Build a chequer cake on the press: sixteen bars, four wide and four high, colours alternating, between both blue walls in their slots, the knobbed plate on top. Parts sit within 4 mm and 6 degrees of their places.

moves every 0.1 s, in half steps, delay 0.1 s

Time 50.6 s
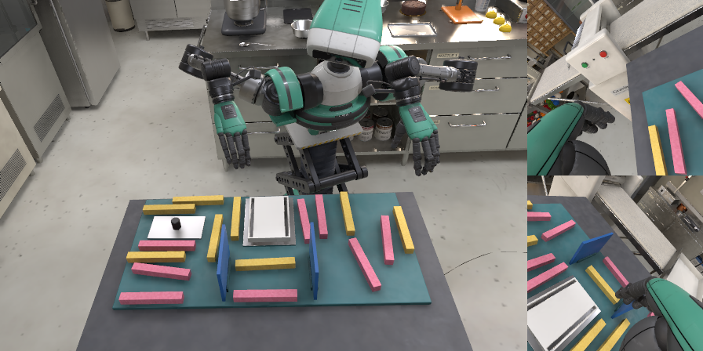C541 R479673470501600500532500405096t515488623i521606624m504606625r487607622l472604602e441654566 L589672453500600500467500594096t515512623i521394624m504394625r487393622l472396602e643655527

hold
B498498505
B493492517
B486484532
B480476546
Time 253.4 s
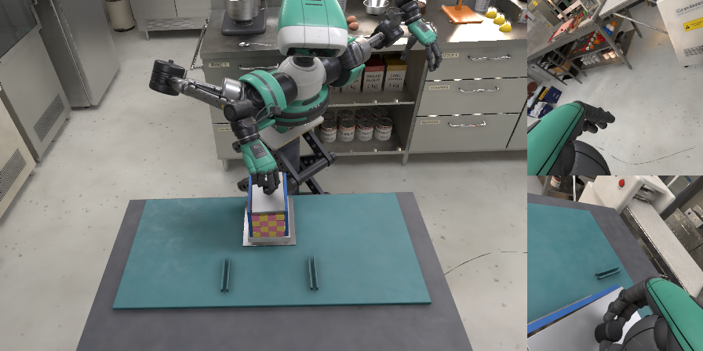C541 R497695455499600499551499414018t515528624i525562625m507560626r490543556l478542551e423651534 L632672583500600500434499575096t515512623i521394624m504394625r487393622l472396602e626679666

R500508500
hold
hold
R500502500t501515495i498492497m499492496
Rt500505499i499497499m500497499
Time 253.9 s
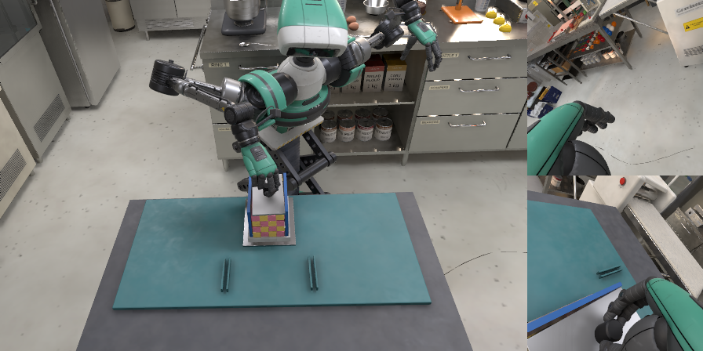C541 R497696455499600499551499414018t515528624i525562625m506560626r490543556l478542551e423651534 L632672583500600500434500575096t515512623i521394624m504394625r487393622l472396602e626679666

Rt500499500i500501500m500501500
Rt500499500i500502500m500502500
Rt500499500i500502500m500502500
Rt500498500i500502500m500503500
R499490502t500495500i500506500m500507500r500499501l500499501
R499476502t500490500i500511500m500513500r500499502l500499504
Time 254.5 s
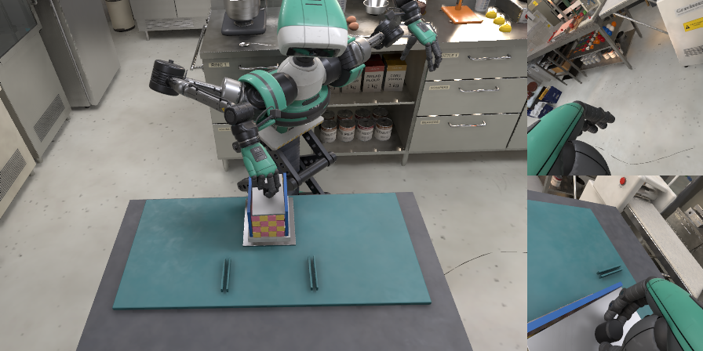C541 R497697455499600499551499414024t515525625i525565625m506564626r490543556l478542551e423651534 L632672583499600500434499575096t515512623i521394624m504394625r487393622l472396602e626679666

R500462500t500488500i499514500m500515500r500498506l500499503
R499452502t500492500r500499504l501499506
R493438508r501497504l501499504e496506499
R483426518r500498503l501499504e491520497
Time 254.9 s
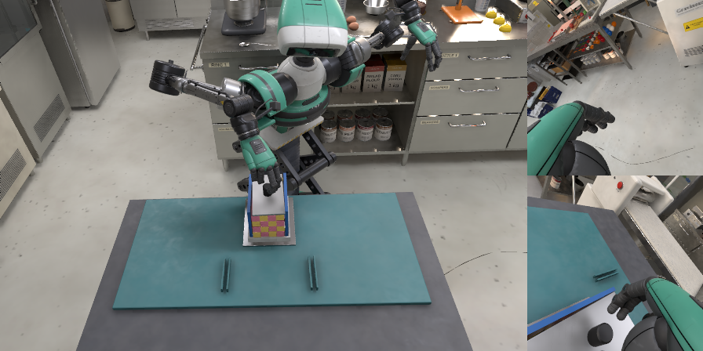C541 R497688455499600499551499414050t514514625i524579625m506579626r490541561l478540556e423651534 L632672583499600500434499575096t515512623i521394624m504394625r487393622l472396602e626679666

R469418529r500499503e489522509
R459416541r500500502e487526513
R451418551499500502500r500500502l500500501e486530516
R448426554r500501502e488526521
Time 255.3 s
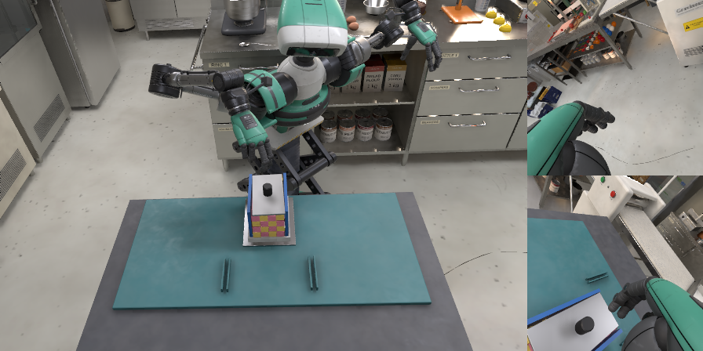C541 R490670462500600498551498414051t514514625i524579625m506580626r490539564l479539559e420657536 L632672583499600500434500575096t515512623i521394624m504394625r487393622l472396602e626678666

R451444551e490530511
R460460541e490528503
R477480524
R491494508
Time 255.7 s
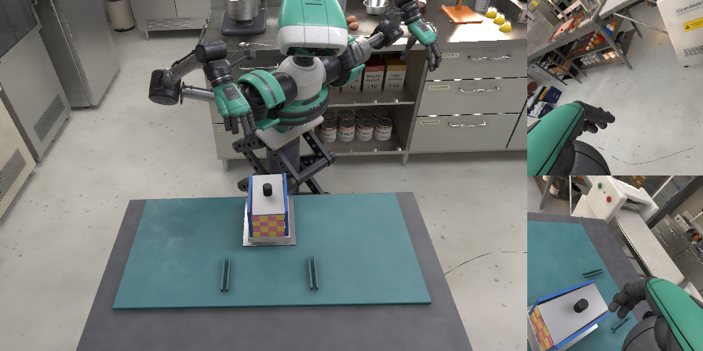C541 R481659472500600497551498414051t514514625i524579625m506580626r490540566l478539560e418662539 L632672583499600500434500575096t515512623i521394624m504394625r487393622l472396602e626678666

hold
hold
hold
hold
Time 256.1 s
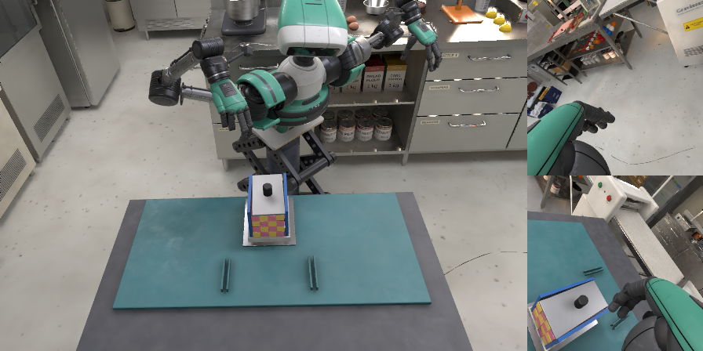C541 R480659473499600498551499414051t514514625i524579625m506580626r490540566l478539560e418662538 L632673583499600500434499575096t515512623i521394624m504394625r487393622l472396602e626678666

hold
hold
hold
hold
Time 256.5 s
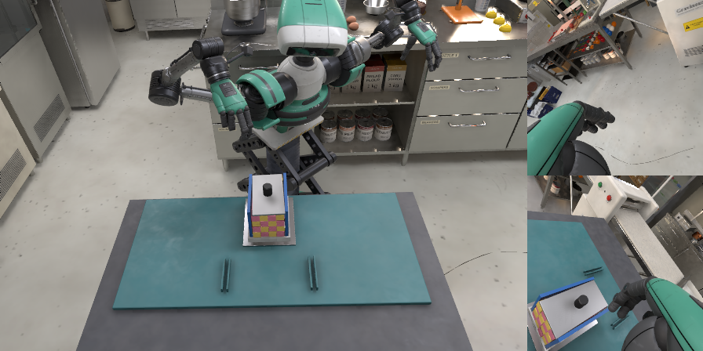C541 R480659473499600498551499414051t514514625i524579625m506580626r490540566l478539560e418662538 L632672583500600500434500575096t515512623i521394624m504394625r487393622l472396602e626678666

hold
hold
hold
hold
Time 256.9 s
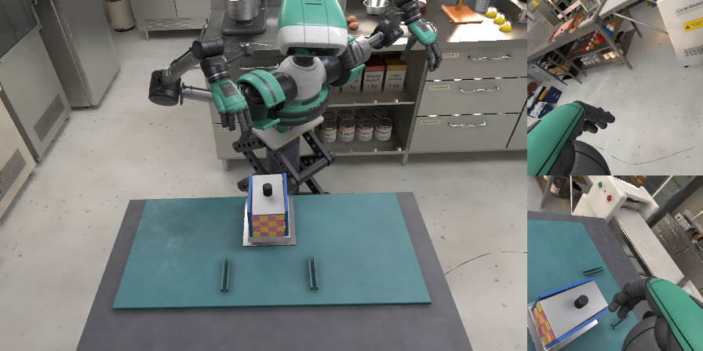C541 R480659472499600498551499414051t514514625i524579625m506580626r490540566l478539560e418662538 L632672583500600500434500575096t515512623i521394624m504394625r487393622l472396602e626678666

done
